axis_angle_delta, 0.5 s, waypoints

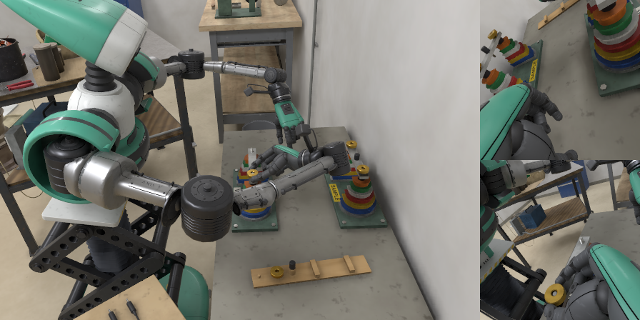R 426 -58 956, -84 -10 -53, -12 99 0, 15, tips 15 25 125, 15 67 126, 7 43 74, -10 40 66, -22 40 59. L 528 200 874, -1 -1 -100, -36 93 -1, 28, tips 15 -17 124, 15 -77 126, 6 -43 74, -10 -40 66, -22 -39 59. Base. Camera 423 -851 1531, -3 83 -56, 100 1 -5

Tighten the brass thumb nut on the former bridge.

right position: 0.0 -0.2 0.0; rotation: 0.00 0.00 -1.00 14.2; gripper: 0.0; thumb: 0.2 1.7 -0.5; index: 0.2 -1.9 -0.6; middle: 0.0 0.0 -0.4; ring: 0.0 0.0 -0.5; little: 0.1 0.0 -0.3
left position: 0.0 0.0 0.0; thumb: 0.0 0.0 0.0; index: 0.0 0.0 0.0; middle: 0.0 0.0 -0.1; ring: 0.0 0.0 0.0; little: 0.0 0.0 -0.1
base: 0.0 0.0 0.0
